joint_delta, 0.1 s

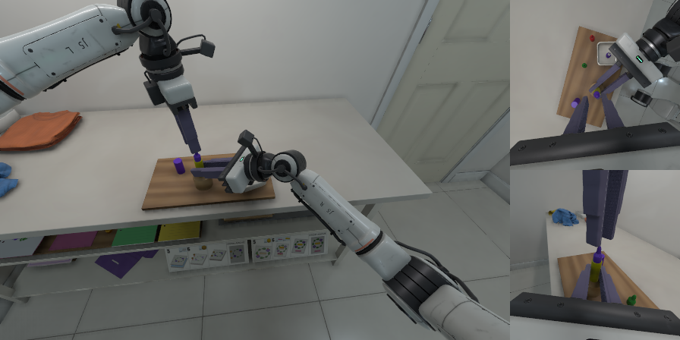R joints 40 7 -46 84 -117 46 -30, 550 165 74, 32 87 -38, 94 -35 -1, 21. L joints 95 30 -80 77 -89 99 -9, 552 168 161, 5 -5 -100, -83 -56 -1, 32. Torso joints 278. Camera 152 2 470, 71 2 -70, 3 -100 0

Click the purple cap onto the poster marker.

R500500500500500500501479 L494581532569495448530517
